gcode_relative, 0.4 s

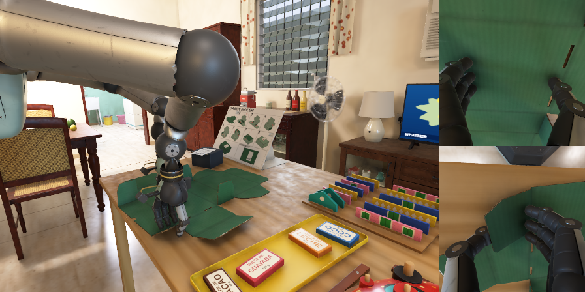R 396 -160 27, -2 10 -100, -11 99 10, 39, tips 0 -29 145, 23 27 146, 0 27 146, -23 27 146. L 478 52 19, 1 0 -100, -11 99 -1, 111, tips 0 66 145, 23 -64 146, 0 -63 147, -23 -64 147. Base. Camera 151 -751 411, 55 80 -25, 82 -58 -4

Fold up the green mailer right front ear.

T1 G91 G1 X-3.5 Y33.4 Z19.3 A-5.3 B-0.7 C0.1 S38.9
T2 G91 G1 X0.0 Y0.8 Z-0.1 A0.0 B0.0 C0.0 S96.7
T2 M100 (middle) 0.0 -1.1 0.2
